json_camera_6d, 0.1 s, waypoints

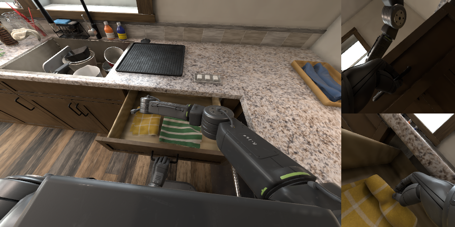R -132 -42 710, 0 44 90, -18 -88 43, 0, tips 15 38 103, 19 49 106, 5 49 106, -11 41 102, -23 44 92. L -14 222 528, 21 -16 97, -20 96 20, 0, tips 13 -40 101, 16 -46 105, 4 -41 103, -10 -41 103, -24 -47 92. Base. Head 6 54. Camera 1342, 0 -58 -81
{"right": {"position": [-0.132, -0.042, 0.710], "rotation": [-0.983, 0.166, -0.078, -0.184, -0.885, 0.428], "gripper": 0.000, "thumb": [0.015, 0.038, 0.103], "index": [0.019, 0.049, 0.106], "middle": [0.005, 0.049, 0.106], "ring": [-0.011, 0.041, 0.102], "little": [-0.023, 0.044, 0.092]}, "left": {"position": [-0.014, 0.222, 0.528], "rotation": [0.958, 0.235, -0.166, -0.201, 0.959, 0.200], "gripper": 0.000, "thumb": [0.013, -0.040, 0.101], "index": [0.016, -0.046, 0.105], "middle": [0.004, -0.041, 0.103], "ring": [-0.010, -0.041, 0.103], "little": [-0.024, -0.047, 0.092]}, "base": [0.000, 0.000, 0.000], "head": [0.100, 0.948]}

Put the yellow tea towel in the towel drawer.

{"right": {"position": [-0.131, -0.042, 0.721], "rotation": [-0.990, 0.130, -0.062, -0.144, -0.905, 0.400], "gripper": 0.000, "thumb": [0.018, 0.067, 0.084], "index": [0.016, 0.028, 0.096], "middle": [0.004, 0.038, 0.100], "ring": [-0.010, 0.042, 0.102], "little": [-0.023, 0.044, 0.092]}, "left": {"position": [-0.013, 0.228, 0.520], "rotation": [0.957, 0.236, -0.170, -0.203, 0.960, 0.193], "gripper": 0.000, "thumb": [0.018, -0.065, 0.085], "index": [0.017, -0.027, 0.095], "middle": [0.004, -0.038, 0.101], "ring": [-0.010, -0.042, 0.103], "little": [-0.022, -0.045, 0.091]}, "base": [0.000, 0.000, 0.000], "head": [0.097, 0.948]}
